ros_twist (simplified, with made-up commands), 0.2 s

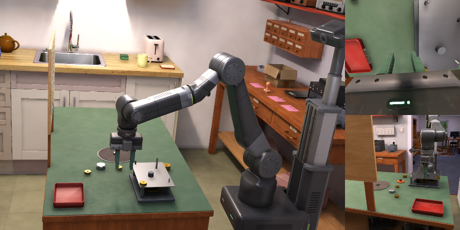R 615 77 106, 0 0 -100, -100 -6 0, 40. Base. Camera 733 1509 798, -18 -93 -32, -98 15 10

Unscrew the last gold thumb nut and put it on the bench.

twist: {linear: {x: -0.117, y: 0.117, z: 0.029}, angular: {x: -0.02, y: -0.01, z: -1.74}}
gripper: {position: 0.040}
cmd_vel: {linear: {x: 0.000, y: 0.000}, angular: {z: 0.00}}
